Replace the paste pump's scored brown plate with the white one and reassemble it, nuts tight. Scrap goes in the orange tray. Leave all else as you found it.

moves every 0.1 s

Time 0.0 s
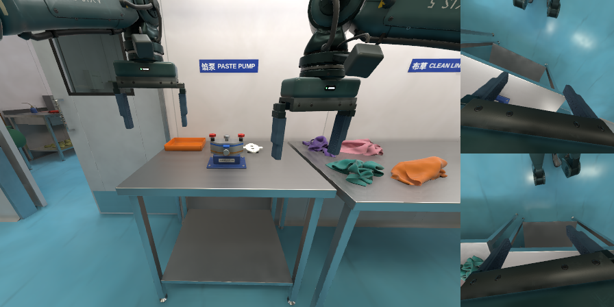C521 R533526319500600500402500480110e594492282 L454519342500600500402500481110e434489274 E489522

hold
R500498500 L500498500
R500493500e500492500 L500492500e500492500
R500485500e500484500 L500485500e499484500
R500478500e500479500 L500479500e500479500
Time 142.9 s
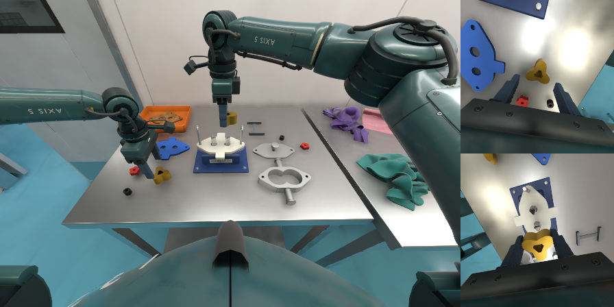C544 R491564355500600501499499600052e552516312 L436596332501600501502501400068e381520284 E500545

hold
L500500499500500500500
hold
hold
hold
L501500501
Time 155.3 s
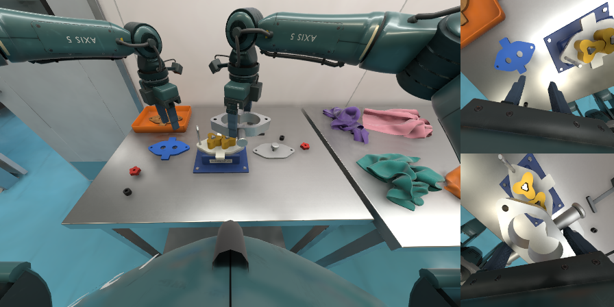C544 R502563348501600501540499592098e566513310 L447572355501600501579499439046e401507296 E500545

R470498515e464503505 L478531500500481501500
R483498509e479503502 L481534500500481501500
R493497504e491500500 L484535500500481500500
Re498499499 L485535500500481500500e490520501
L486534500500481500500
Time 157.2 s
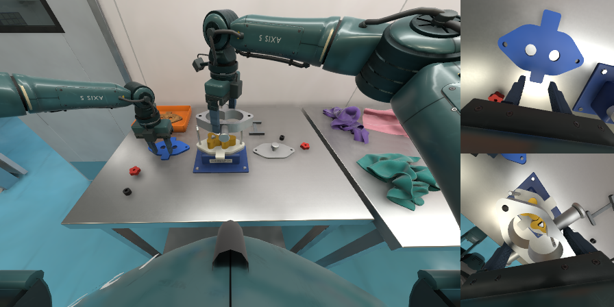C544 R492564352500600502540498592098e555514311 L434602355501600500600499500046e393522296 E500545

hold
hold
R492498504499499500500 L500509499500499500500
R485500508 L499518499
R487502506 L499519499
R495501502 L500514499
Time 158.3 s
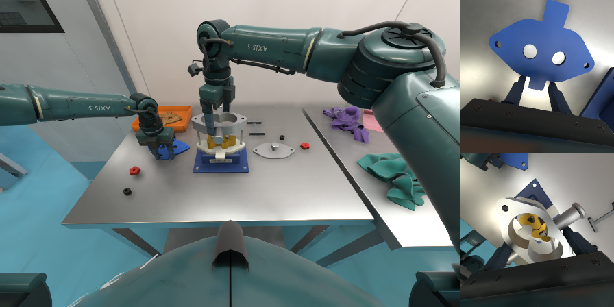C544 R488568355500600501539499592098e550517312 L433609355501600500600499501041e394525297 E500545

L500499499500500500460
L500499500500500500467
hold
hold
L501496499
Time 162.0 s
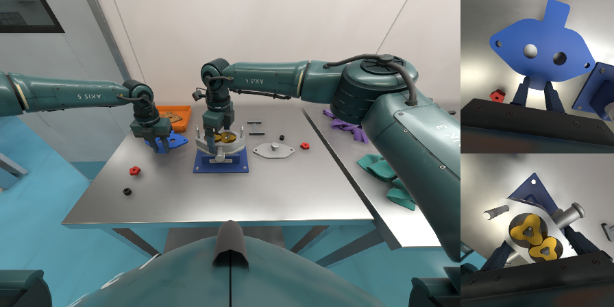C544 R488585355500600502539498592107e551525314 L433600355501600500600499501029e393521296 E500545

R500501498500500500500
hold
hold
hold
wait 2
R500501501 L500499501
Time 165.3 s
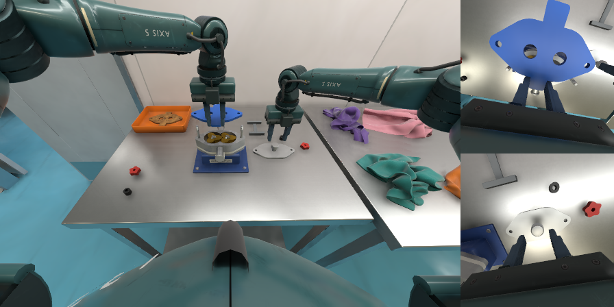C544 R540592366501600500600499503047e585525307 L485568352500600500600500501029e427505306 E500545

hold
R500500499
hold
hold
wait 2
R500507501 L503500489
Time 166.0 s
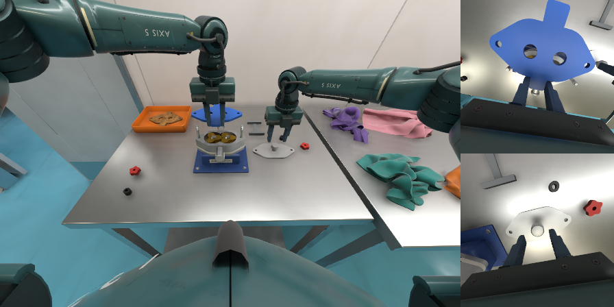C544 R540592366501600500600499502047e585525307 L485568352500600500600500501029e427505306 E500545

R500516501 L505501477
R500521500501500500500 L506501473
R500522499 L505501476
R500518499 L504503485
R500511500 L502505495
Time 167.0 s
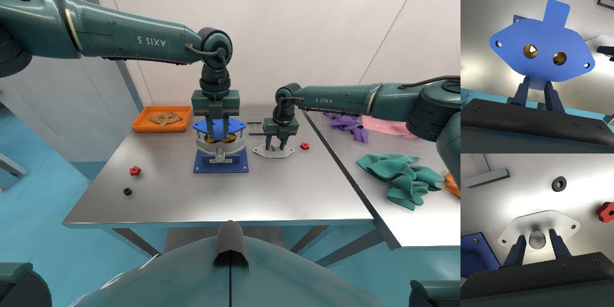C544 R540603366501600501600499502047e585530308 L488572341500600500600500501029e424504304 E500545

R500500500500500500460
R500500500500500500460
R500500500500500500463
hold
hold
R500499500 L500500500
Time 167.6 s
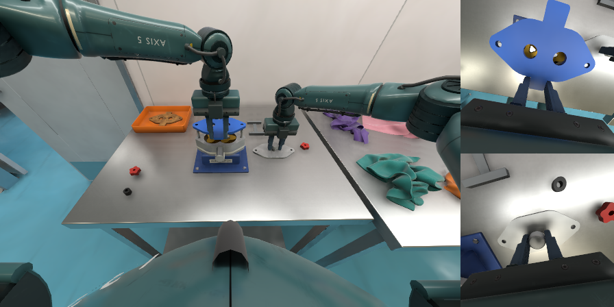C544 R541603366501600501600499502029e585530308 L488572341500600500600500501029e424504304 E500545

R500492500
R500484500
R499475501
R499470500
R500479500
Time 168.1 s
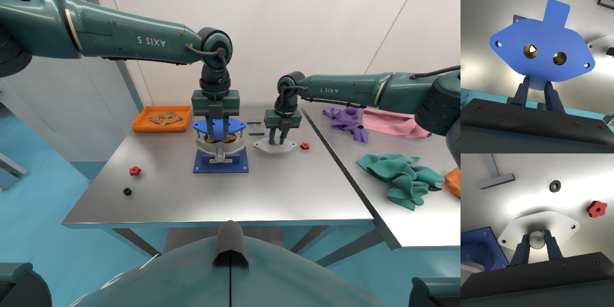C544 R540594366501600501600499503029e586527307 L488572341500600500600500501029e424503304 E500545

hold
R500498500
hold
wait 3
R500496500
hold
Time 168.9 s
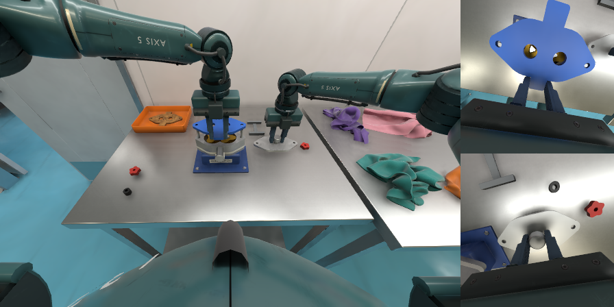C544 R540594366501600501600499502029e586526307 L488572341500600500600500501029e424503304 E500545

hold
hold
L500504500
L500508499
L500509500
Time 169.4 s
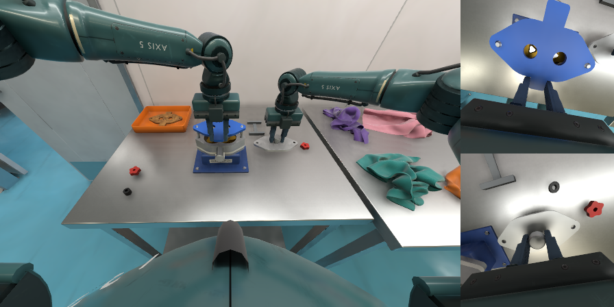C544 R540593366501600501600499502029e586526307 L488574341500600500600500501029e424504304 E500545

L500506500
L500503500
R499498500
hold
hold
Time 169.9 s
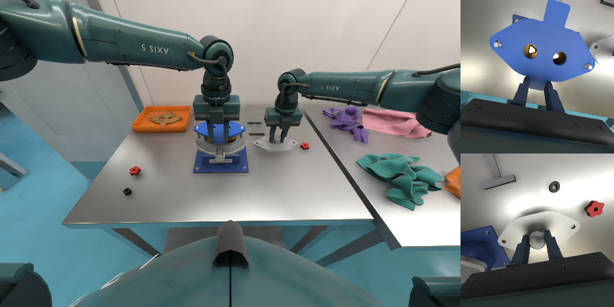C544 R540593366501600501600499502029e585526307 L488575341499600501600501501029e424505305 E500545

L500500501
L500499502
L499499501
R500497500 L498500500
L499501499
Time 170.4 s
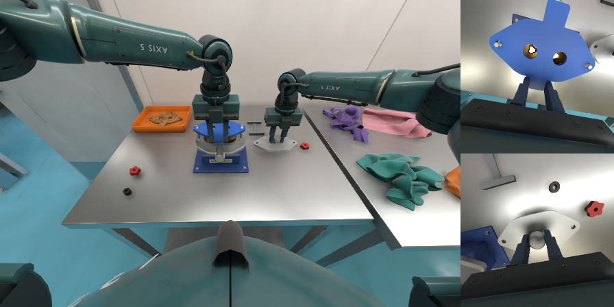C544 R540593366501600501600499502029e585526307 L488575341500600500600500501029e424505305 E500545

L500501498500500499500
L501501499
L502501500
L501501501
L500501502
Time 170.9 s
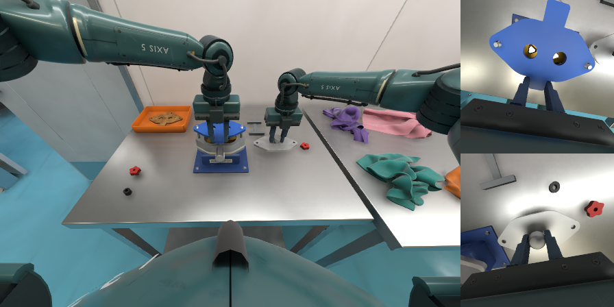C544 R540593366501600501600499502029e585526308 L488575341500600500600500501029e424505305 E500545

L498501501
L498501500
L499502500
L500503500
hold
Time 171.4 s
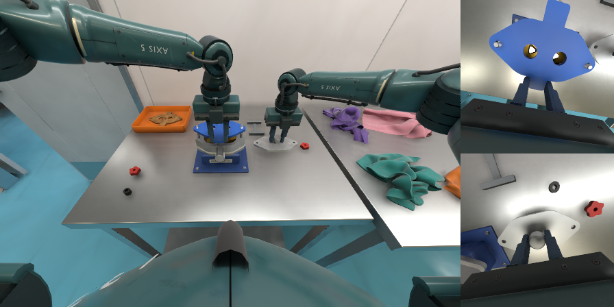C544 R540593366501600501600499502029e585526308 L488575341500600500600500501029e424505305 E500545

hold
hold
L500500501
L499498502
L498499501
L497500500
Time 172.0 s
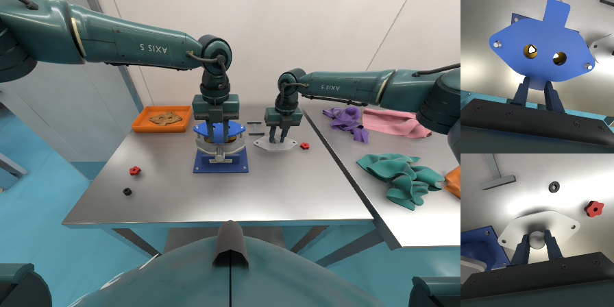C544 R540593366501600501600499502029e585526307 L488575341501600499600499501029e423505305 E500545

L498501498
L500501497
L502500499
L503500501
L501499503
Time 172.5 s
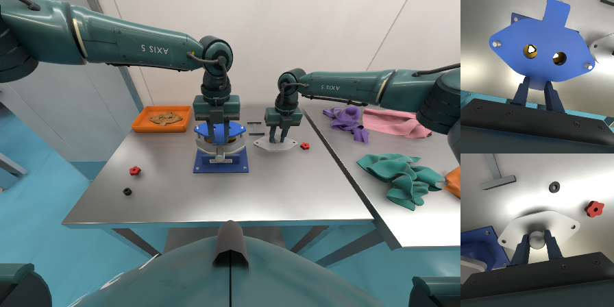C544 R540593366501600501600499502029e586526307 L488575341501600499600499501029e424505305 E500545

L499499503
L497500502e499497498
L496500500
L498500500
L500500500
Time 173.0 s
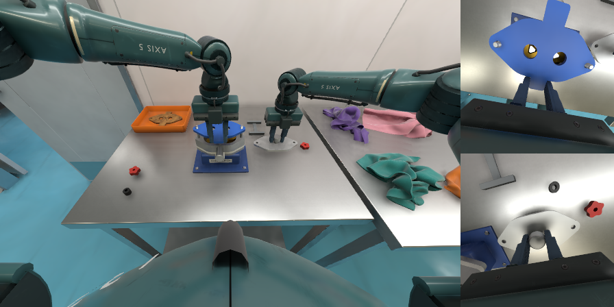C544 R540593366501600501600499502029e585526307 L488575341501600499600499501029e423504304 E500545

hold
hold
L500500500
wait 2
L500499500
L500504500
L500514500
L500518500
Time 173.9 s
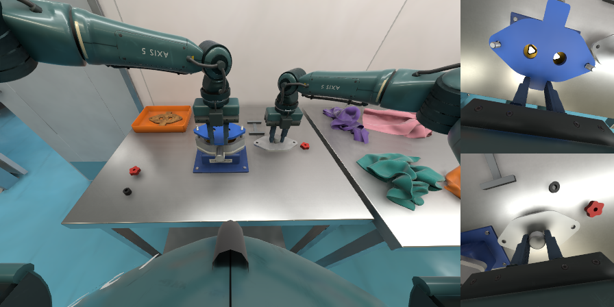C544 R540593366501600501600499502029e586526307 L488578341501600500600499501029e424506305 E500545

L500515500
L500508500501500500517
hold
hold
hold
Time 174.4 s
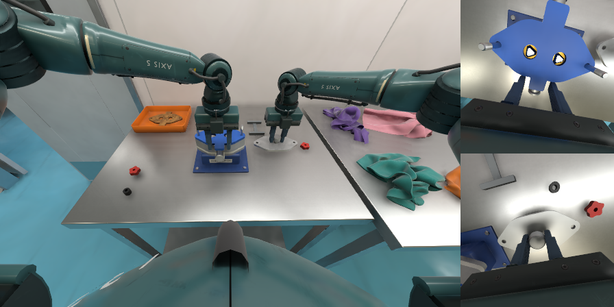C544 R540593366501600501600499502029e586526307 L488582341501600500600499501046e424507306 E500545

hold
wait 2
R500486500 L500489500500499500500
R500473500 L499478499500498500488
R500457500 L497468498500497500500
R500448499 L493466496500496500500
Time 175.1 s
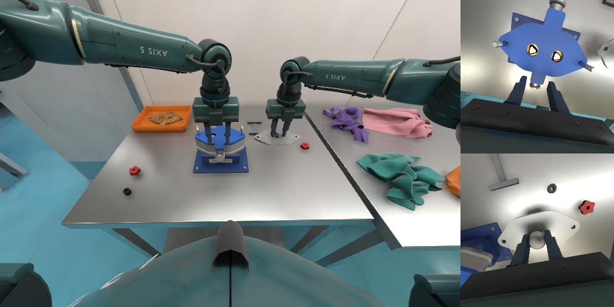C544 R540584366501600501600499502029e586522306 L488574341501600500600499504036e423504304 E500545

R498445499 L480476493500495500500
R492448498e491476496 L466490488500495500500
R478461493e486479499 L454499485500495500500
R463474488e481485502 L448503483500495500500
R453487484e477490505 L448511483499495500500
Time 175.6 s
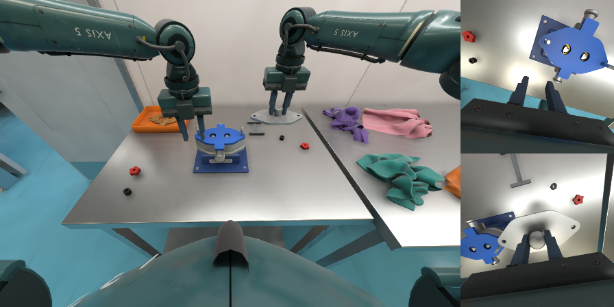C544 R532562363501600501600499503029e580511305 L469569334501600501599499513034e405501295 E500545

R447494482e473492506 L449520483499495501500
R445498481e470494506 L451525483500495501500
R446497481e468495505 L452526484500495500500
R446496481e466496504 L452526484500495500500
R448497482e464497503 L452527484500495501500e463528471
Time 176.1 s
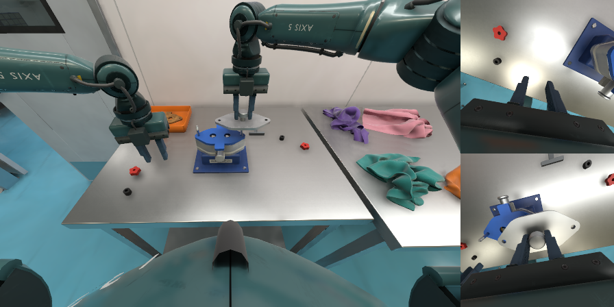C544 R506561354501600501600499502029e563509308 L445580326501600500598499521034e384509281 E500545

R457499485e469498502 L452527484500495501500e464537468
R468499488e477499500 L453527484500495500500e467538466
R482499493e487499500 L456526485500495500500e474534465
R492499497e494500500 L462525487500495501500e481529469
Re498500500 L475521491500496501500
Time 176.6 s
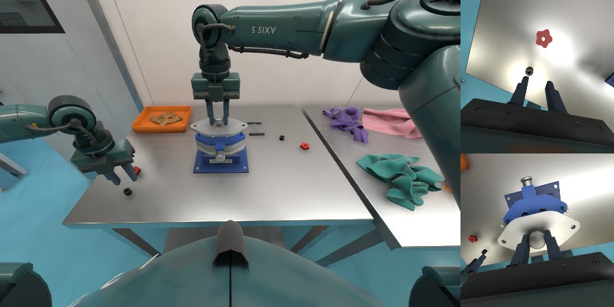C544 R488562348501600501600499502029e552509309 L419596317501600500595499531034e368528263 E500545

R500498500 L489515496
L497508499500499500500
hold
hold
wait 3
R501497499
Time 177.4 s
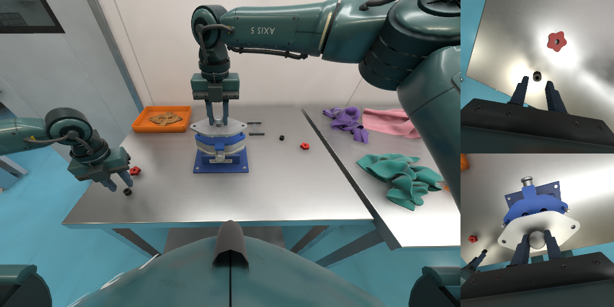C544 R488562348501600501600499502029e552509309 L416600316501600500594499534034e367530261 E500545

hold
hold
hold
R500499507 L500512500
R500500514 L500523500499500501500
R500501517 L500523500e500510505
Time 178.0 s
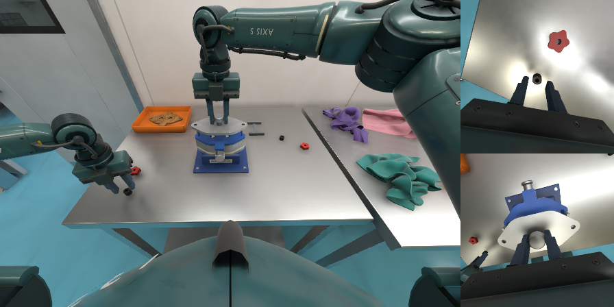C544 R488562350501600501600499502029e551510310 L416603316501600500594499533034e367531263 E500545

R499501514 L500516500500500500500e501509504
R500501508 L500509499
R500502502
R500504500
R500504499
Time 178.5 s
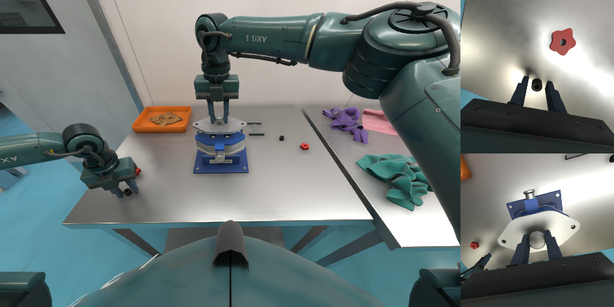C544 R488565355501600501600499502029e549512310 L416610316500600500594500534034e367533263 E500545

L500500499500500500466
hold
R500497500
hold
hold
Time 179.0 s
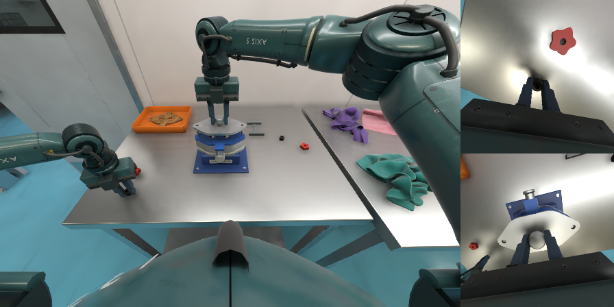C544 R488566355501600501600499502029e549513310 L416610316500600500594500533018e367533263 E500545

hold
L500496500
L500489500
L500482500
L500478499
L500481500
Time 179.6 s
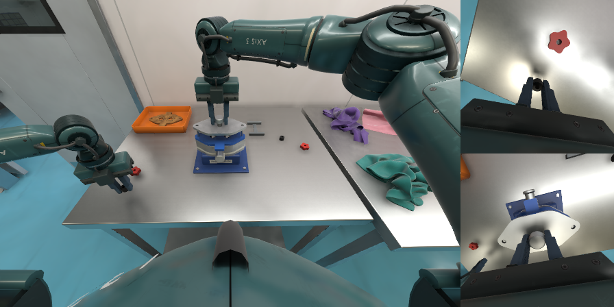C544 R488566355501600501600499502029e549513310 L416604316500600500594500534017e367532262 E500545

L500491499
L500497500
hold
hold
R500502499
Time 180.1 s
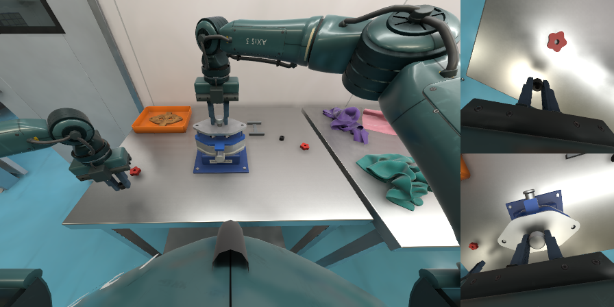C544 R488566355501600502600499502029e549513310 L416601316500600500594500534017e367532261 E500545

R500506499
R500507499
R500505500
hold
hold
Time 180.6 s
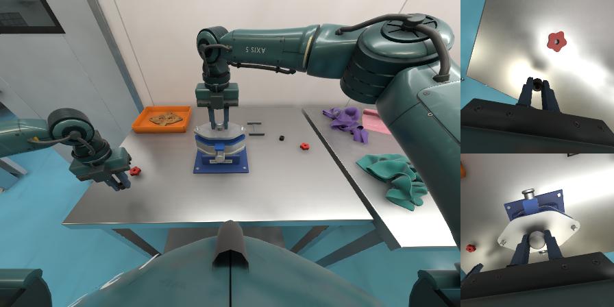C544 R488570355501600501600499502029e549515311 L416601316500600500594500534017e367532261 E500545

hold
R500504499500500501500
R500511499
R500512499
R500508499500500500517
hold
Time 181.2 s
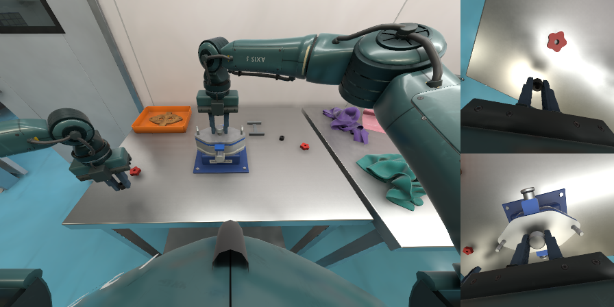C544 R488575355500600501600500502032e550517312 L416601316500600500594500534017e367532261 E500545

hold
hold
R500500500
hold
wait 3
R500491500 L508494505
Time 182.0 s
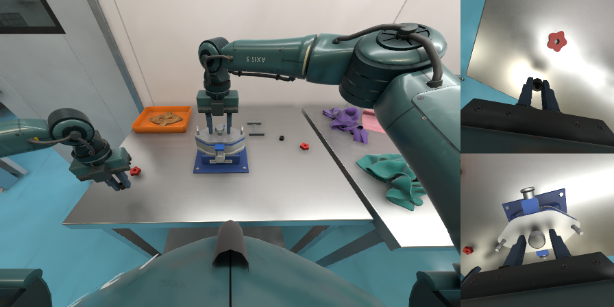C544 R488575355500600501600500502046e550517312 L416601316500600500594500534017e367532262 E500545

R501482501500499500500 L517487511500499500500
R507478504500496500500 L528479518500498500500
R515482507500493500488 L535473522500497500500e521480535
R527489513500490500500 L540470525500497500500e527475538
R539497518500489500500 L541469525500498500500e529478536
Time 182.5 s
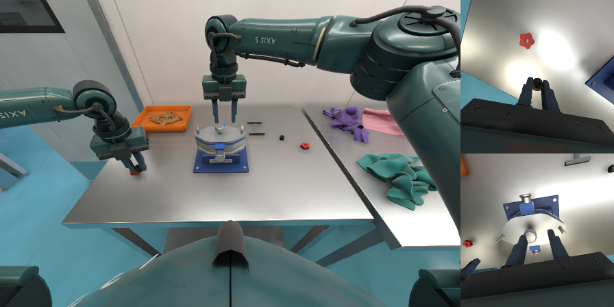C544 R494565358500600502599500512037e554513311 L431589326500600500593500537017e376523277 E500545

R546500522500488500500 L541469525500498500500e531481534
R548502523499488499500 L541470526500497500500e533482531
R547505523500488499500 L541470526e536482529
R546510522500488500500 L540470526500498499500e538483526
R543519521500488500500 L541475526500497499500
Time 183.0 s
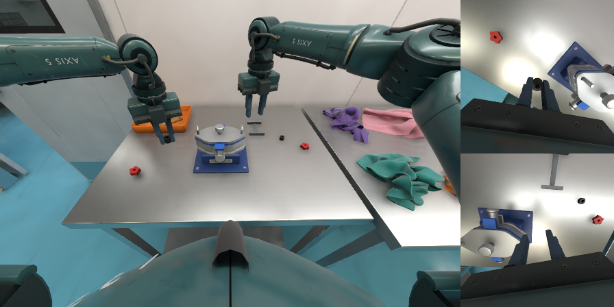C544 R519567370500600501594500534034e566517311 L453572340500600499591500541017e394513294 E500545

R540528519500488500500 L542482526501497500500
R539533519500488500500 L537492523501498500500
R539533518500488500500 L528499517500498500500
R538533518500488499500 L515502510500498500500
R537533517500488499500 L506502505
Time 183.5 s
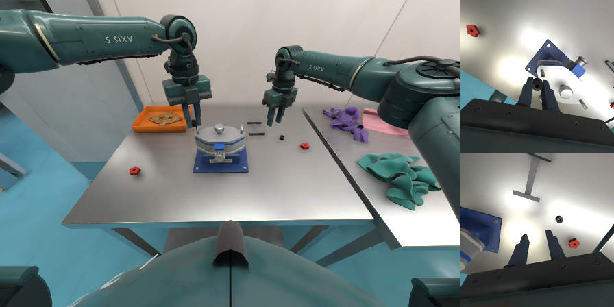C544 R540584380500600500584500554034e572528312 L470568351500600499589501545017e412511303 E500545

R533531515500488500500 L501501502
R528529513500488500500
R517523508501490500500
R507515504501493500500
R502507501
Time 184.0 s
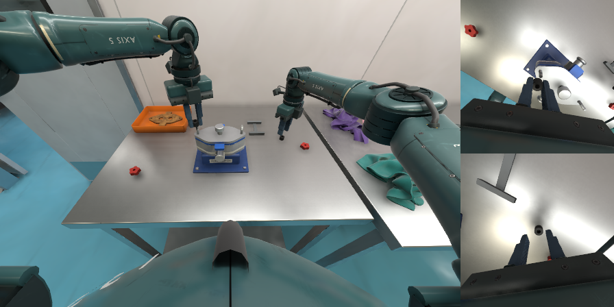C544 R552597386500600501572500569034e571537313 L470568351500600499589500545017e412511304 E500545

hold
hold
hold
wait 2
R499500501
hold
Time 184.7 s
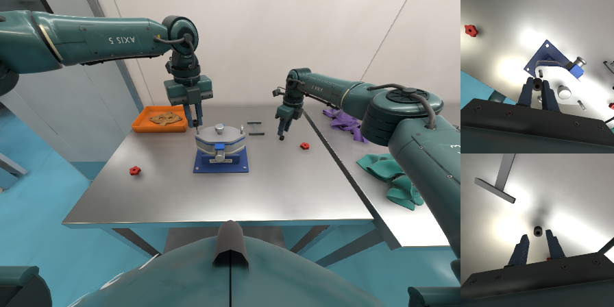C544 R552598386500600501572499569034e571537313 L470568351500600499589500545017e412511304 E500545

hold
hold
R501511499 L501501505500499500500
R503522498 L501502510
R503524498499500499500 L501504508
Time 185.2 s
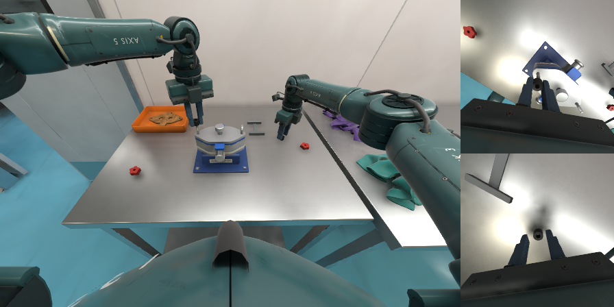C544 R553604386500600501572500569034e571539313 L470569354500600499589500546017e414511304 E500545

R502516500 L500505503
R500508500 L499506500
L499506500
L500505500
hold
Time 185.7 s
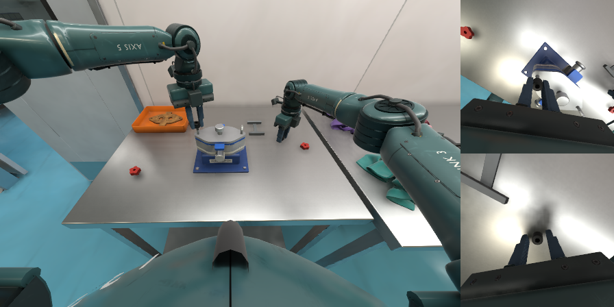C544 R553606386501600500572499569034e570542314 L470571354500600499589500546017e414513305 E500545

hold
R500502500500500500466
hold
hold
hold
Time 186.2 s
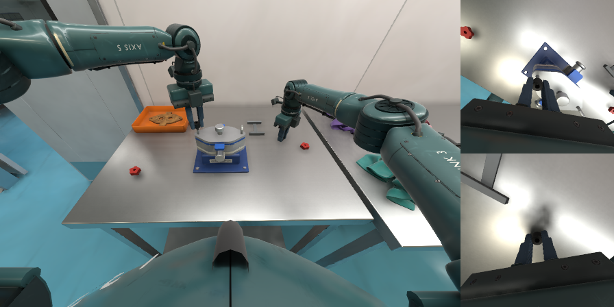C544 R553606386500600501572499569019e570542314 L470571354500600499589500546017e414513305 E500545

R501500500
R501494500
R500487500
R500479500 L500499500
R500478500
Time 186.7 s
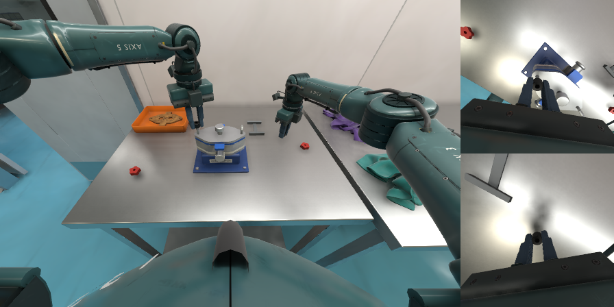C544 R553600386501600501572499569018e571539313 L470571354500600499589500546017e414513305 E500545

R500486500
hold
hold
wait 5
L500505500
L500509500
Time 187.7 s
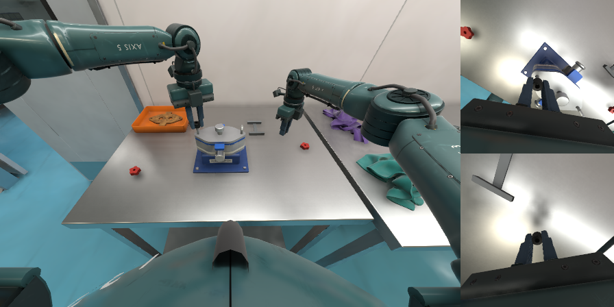C544 R553598386501600500572499569018e571537313 L470571354500600500589500546017e414513305 E500545

L500510500
L500507500
hold
L500501500
hold
hold
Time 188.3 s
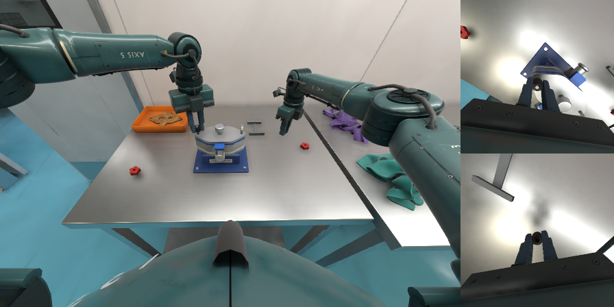C544 R553598386501600500572499569018e571537313 L470575354500600499589500546017e413514306 E500545

L500504500
L500508500500501500500
L500509500
L500506500500500500516
L500502500
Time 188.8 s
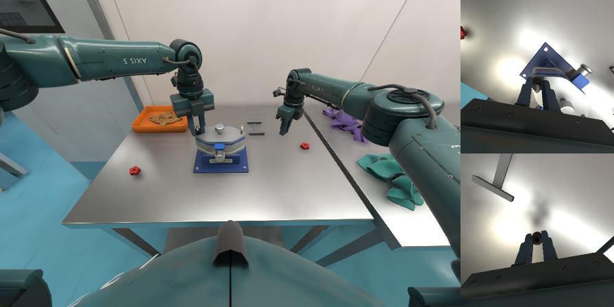C544 R553598386501600500572499569018e571537313 L470578354500600499589500545024e413516306 E500545

L500499501
hold
L500499500
hold
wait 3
R495495497500494500500 L500490500
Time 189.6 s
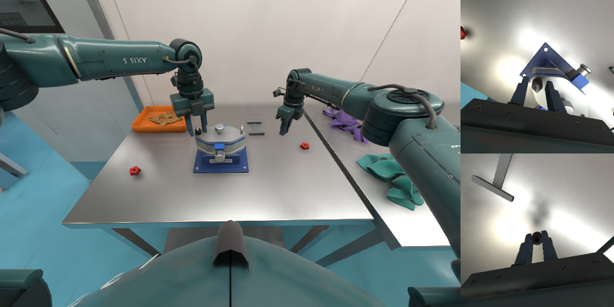C544 R553598386501600500571499570018e571537313 L470578354500600499589501545033e413516306 E500545

R489490493500488500500 L499481499500499500508
R482482488500485500500 L494476497500498500500
R476476485500483501500e509480496 L486478495500496500500
R471473483500481501500 L472487492500495500500
R470472481500481500500 L459497488500495500500
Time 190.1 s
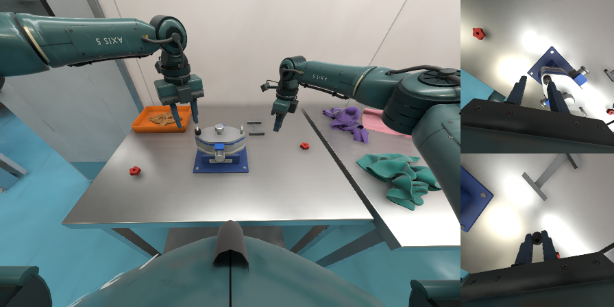C544 R541587378500600501547499589018e575529312 L461568352500600500586500551041e408511302 E500545

R469471480499481500500 L452509486500495500500
R470471481499481500500 L453519485500495500500e461507477
R470471481500481500500 L454526486500495500500
R470472481500482500500 L455529487500496500500
R469473481500482500500 L455531486500496500500
